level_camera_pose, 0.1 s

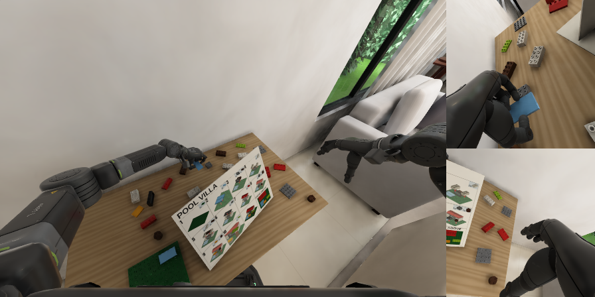R 367 400 296, 0 100 0, -26 0 96, 96, tips 15 -12 123, 21 106 124, 4 106 125, -13 107 122, -28 104 102. L -135 647 476, 0 100 0, -78 0 -63, 16, tips 17 -25 107, 17 -67 108, 7 -45 63, -10 -42 56, -22 -41 51. Base. Head 0 47. Camera 726, 0 73 68, 100 0 0
R592600324500600500474500596096t500500500i500500500m500500500r500500500l500500500 L466662369500600500422500437016t500500500i500500500m500500500r500500500l500500500 B500500500 E500500

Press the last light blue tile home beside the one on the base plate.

L466662369500600500422500437001t500488495i502513494r500501501
